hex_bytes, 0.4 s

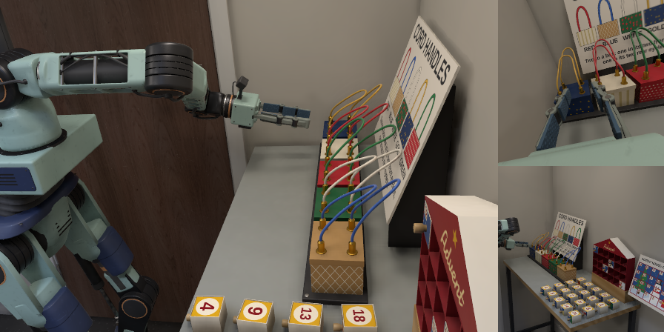R 93 445 1126, 97 23 -12, -13 2 -99, 50. Base. Camera 584, -5 45 89, 99 11 0

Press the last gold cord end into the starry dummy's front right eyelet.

9B992D51F9414B477C314800800800
